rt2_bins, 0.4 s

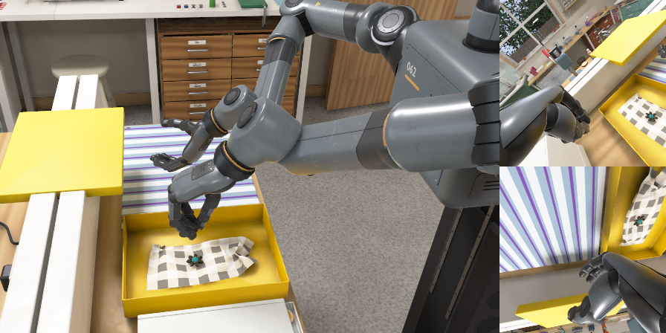R 578 -280 176, 80 -59 -13, 16 42 -89, 60, tips 17 8 124, 27 85 125, 6 85 124, -16 85 121. L 542 90 254, -1 0 -100, -99 17 1, 0, tips 16 -42 123, 24 -53 125, 6 -51 124, -13 -52 121. Camera 598 738 834, -17 -79 -58, -98 18 4

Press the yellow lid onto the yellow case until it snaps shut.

0 149 118 120 71 155 192 95 128 128 128 128 128 128 128 128 128 128 128 128 128 128 128 128 128 128 255 128 128 128 128 128 128 128 128 128 128 128 128
